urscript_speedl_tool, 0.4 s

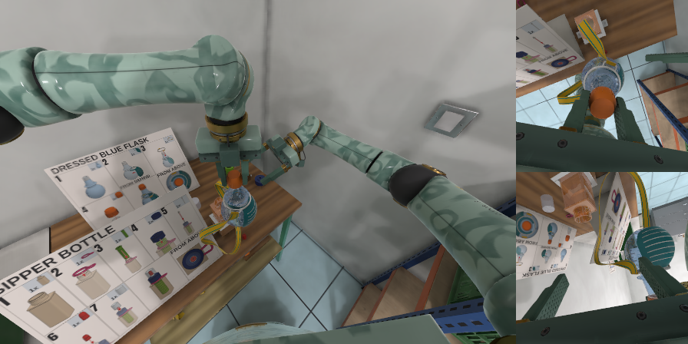R -4 373 387, -82 41 -39, 43 0 -90, 100. L -53 283 262, -1 100 -1, 99 1 11, 35. Base. Camera 1461, 0 71 71, 100 0 0

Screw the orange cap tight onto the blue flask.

speedl(in_tool([0.000, 0.000, 0.000, 0.00, 0.00, 0.00]), a=5) # right
rq_move(22) # right
speedl(in_tool([0.000, 0.000, 0.000, 0.00, 0.00, 0.00]), a=5) # left
rq_move(196) # left
set_base([-0.011, 0.012, 0.007])
